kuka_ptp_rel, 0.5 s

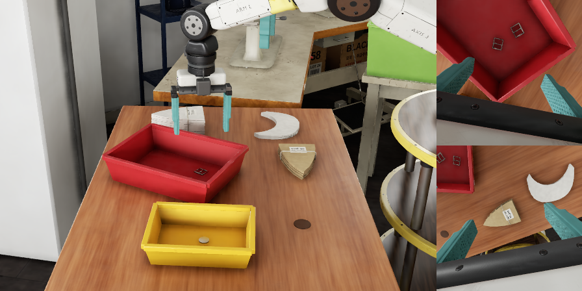R joints -14 29 0 83 -10 70 18, 630 -56 334, 0 0 -100, 0 -100 0, 110. L joints 10 56 22 62 -30 67 -54, 756 168 164, 0 0 -100, -94 -35 0, 110. Camera 464 1446 777, 17 -88 -45, -98 -20 1

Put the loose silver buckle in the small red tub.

L: PTP_REL {A1 0.13, A2 -0.90, A3 0.10, A4 0.60, A5 0.20, A6 0.30, A7 -0.01}
